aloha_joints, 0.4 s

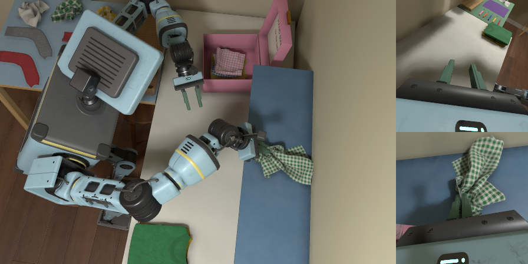R joints 149 16 -103 70 87 -62 46, 714 -65 1144, 69 15 -71, 21 -98 -1, 3. L joints 128 72 -94 134 99 -36 -7, 445 149 1000, 34 -74 -58, -91 -41 -1, 36. Torso joints 366. Base. Camera 578 -639 2399, -7 43 -90, 99 13 -1
[2.229, 1.255, -1.637, 2.332, 1.731, -0.635, -0.122, 0.33, 2.600, 0.288, -1.804, 1.224, 1.518, -1.075, 0.811, 0.03, 0.366, 0.000, 0.000, 0.000]

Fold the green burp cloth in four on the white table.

[2.230, 1.256, -1.637, 2.333, 1.730, -0.635, -0.121, 0.33, 2.620, 0.287, -1.785, 1.216, 1.534, -1.105, 0.797, 0.05, 0.366, 0.000, 0.000, 0.000]
